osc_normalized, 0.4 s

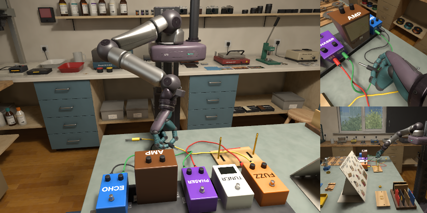R 518 -67 57, 32 38 -87, 40 -88 -24, 1, tips 18 35 105, 19 57 107, 7 45 63, -10 42 56, -22 42 51. Base. Camera 1133 -158 499, -91 8 -41, 10 100 -1

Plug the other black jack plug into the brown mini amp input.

[0.209, -0.214, -0.054, 0.090, 0.235, -0.322, 1.00, 0.000, 0.000, 0.000, 0.000, 0.000, 0.000, 0.000, 0.000, 0.000, 0.000, 0.000, 0.000, 0.000, 0.000, 0.000, 0.000, 0.000, 0.000]
